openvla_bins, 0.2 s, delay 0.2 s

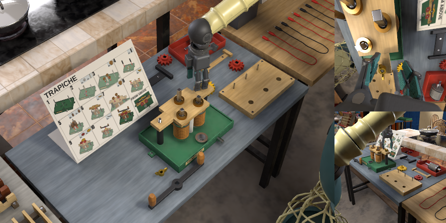R 113 -119 1744, 0 66 75, -35 -70 62, 60. Base. Camera 1407, 0 -66 -75

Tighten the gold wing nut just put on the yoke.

134 113 141 128 128 128 137 128 128 128
